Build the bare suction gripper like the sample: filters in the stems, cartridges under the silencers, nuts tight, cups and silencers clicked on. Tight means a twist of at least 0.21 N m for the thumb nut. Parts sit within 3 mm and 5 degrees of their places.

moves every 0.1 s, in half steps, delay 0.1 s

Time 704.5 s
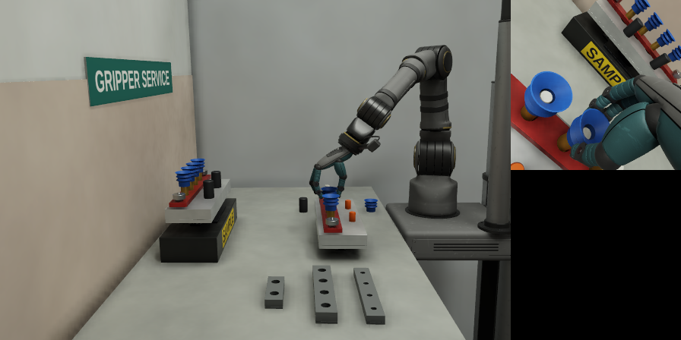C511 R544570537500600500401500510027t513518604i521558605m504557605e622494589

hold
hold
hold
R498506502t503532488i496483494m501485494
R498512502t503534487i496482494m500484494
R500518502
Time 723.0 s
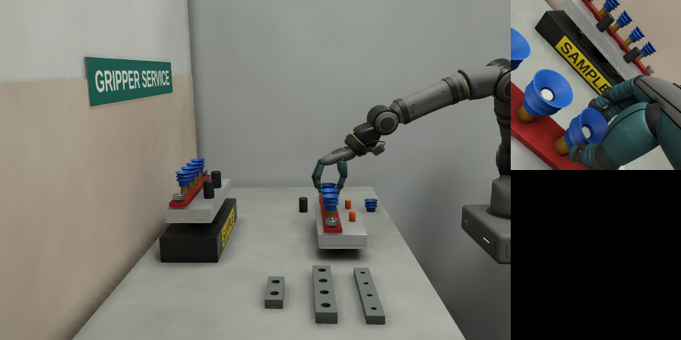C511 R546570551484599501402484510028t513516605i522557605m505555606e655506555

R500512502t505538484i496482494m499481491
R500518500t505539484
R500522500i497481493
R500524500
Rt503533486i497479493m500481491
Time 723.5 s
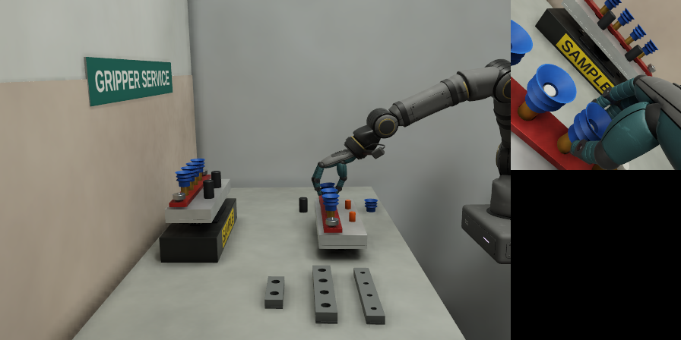C511 R546573551484599501402484510016t515524603i521555605m504549604e654507555

R498496500t503531486i496481493m500487494
R498484500
R498476500m501488495
R498476500t502531486i498480493
hold
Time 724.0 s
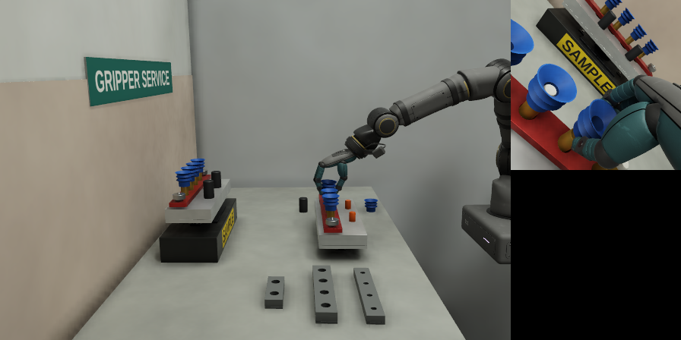C511 R546570551484599501402484510016t516524603i519556605m503548604e655506555

Rt499525491i499482494m501491496
Rt498522493i498484495m501493497
Ri498484495
R500498502t500523492
hold
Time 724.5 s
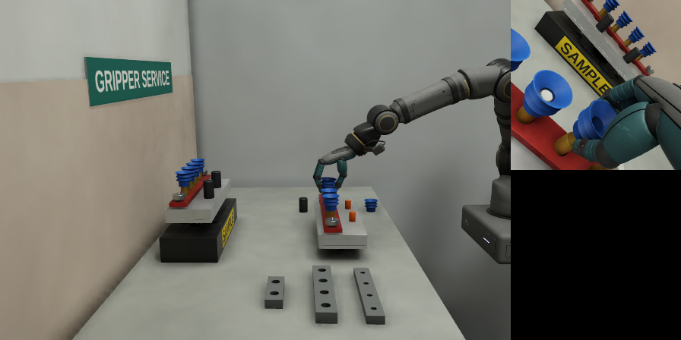C511 R546570551484599501402484510017t513523604i521555605m504549605e655506555

hold
hold
R500508502
R500516502
R500524502
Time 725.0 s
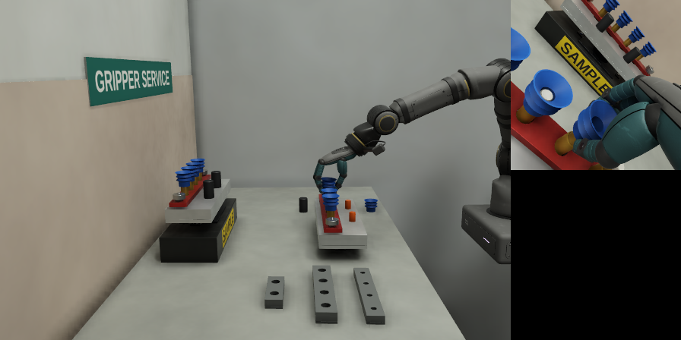C511 R546571551484599501402484510017t513523604i521555605m504549605e654506555

R498524500
R500526502t501527489i497483494m501489495
Rt502530487i496481493m500488494
R498494502t503521491i498489496m500491495
R496484502t504522490i498488495m499491495
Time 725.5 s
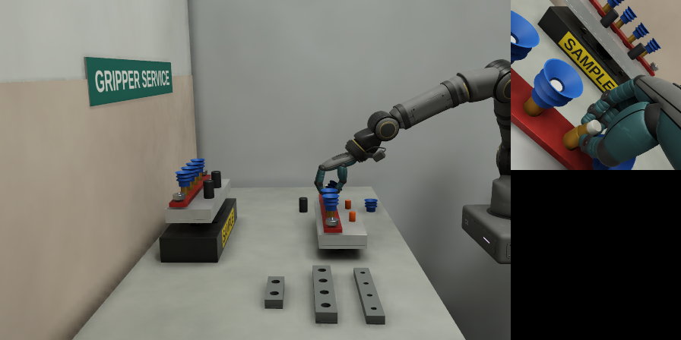C511 R546573551484599501402484510005t511530602i519549604m504545603e654507555

R496476502t504524488i498486494m500489494
R498474502t504525488
Rt505529486i496483493m500491497
R496494500i497487495m499492497
Rt504519491
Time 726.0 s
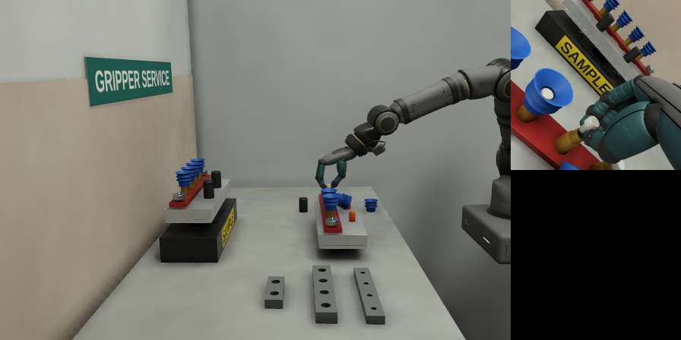C511 R546570551484599501402484510000t513542599i519543603m504538601e655506555

Rt502510495i498492497m500494497
Rt504513493i501488495m500493496
Rt500493506i504500502m501504504
Ri501498501
Rt498495504i498498501
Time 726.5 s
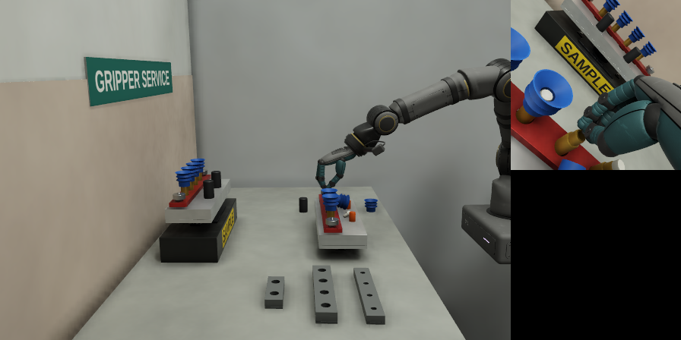C511 R546570551484599501402484510000t514539603i521545606m505539604e654506555

Rt499500500i498495498m500499500
Rt499500500m500499500
Rt499499500i499496498m501500500
R500494502m500501500
R504482502i499496499
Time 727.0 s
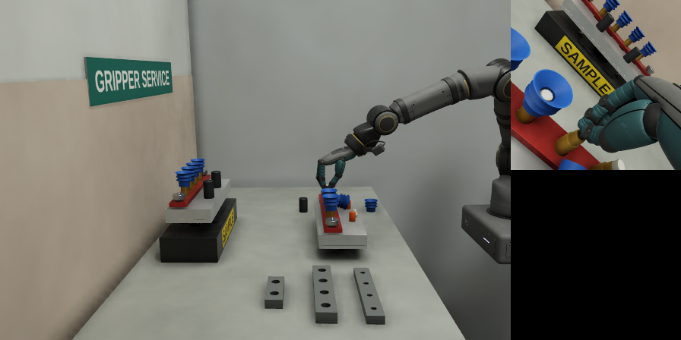C511 R546570551484599501402484510000t514539603i521544606m505539604e654506555

R506468502t499499500i499497499
R508460500
R506462502i499497499
R504476500m499502501
hold
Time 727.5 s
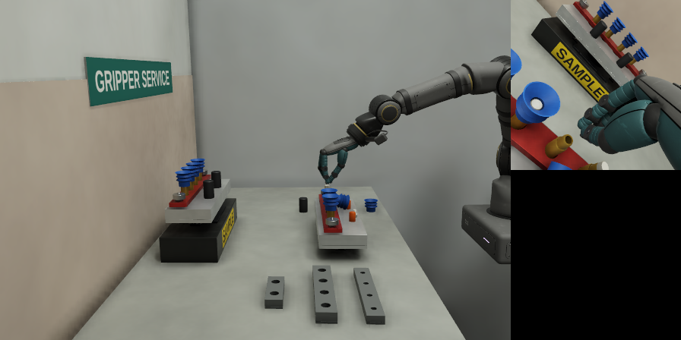C511 R547563551484599501402484510000t514539603i521544606m505539604e657504557

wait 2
Rt500498500i500498499
Rt500491502i501507502m500499498
Rt500478504i500523503m499493485
Rt498462503i495536500m500494470
Rt499464501i493535497m500499467
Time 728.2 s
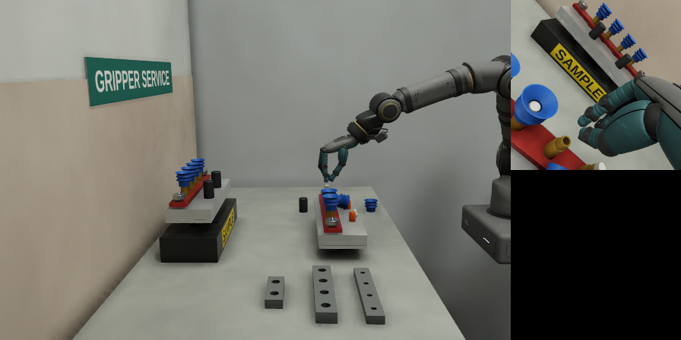C511 R547562551484599501402484510007t514526605i522558609m504534595e657504557

Rt500472498i495524496m501503477
Rt500483496i495513496m501503489
Rt500490497i497505498m501501496
Rm501501497
hold
